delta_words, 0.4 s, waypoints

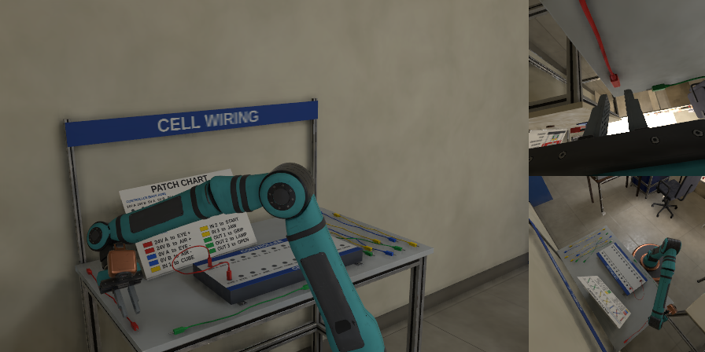R -363 650 1190, 40 69 -60, 83 0 56, 23. Camera 694, 0 24 97, 100 2 0

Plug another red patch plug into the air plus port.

R right 4 down 28 near 5 tipnear 3 tipright 2
